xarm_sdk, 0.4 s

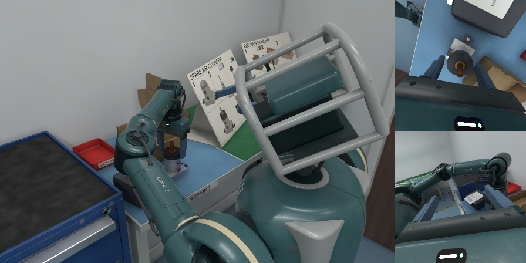R 328 -165 1136, 34 93 -12, 94 -34 1, 110. L 499 -94 934, 1 0 -100, 97 25 1, 71. Base. Camera -176 521 1493, 60 -65 -47, -73 -68 1
right.set_servo_cartesian([328.1, -165.3, 1135.8, 176.4, -82.9, 73.8])
right.set_gripper_position(850)
left.set_servo_cartesian([499.4, -93.9, 933.8, 179.6, -0.1, 104.3])
left.set_gripper_position(547)
base.move(0.0, 0.0, 0.0)

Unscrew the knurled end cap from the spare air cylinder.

right.set_servo_cartesian([328.4, -165.1, 1135.8, 176.2, -82.9, 73.9])
left.set_servo_cartesian([499.2, -94.7, 934.2, 180.0, -0.2, 54.9])
base.move(0.0, -0.1, 0.0)
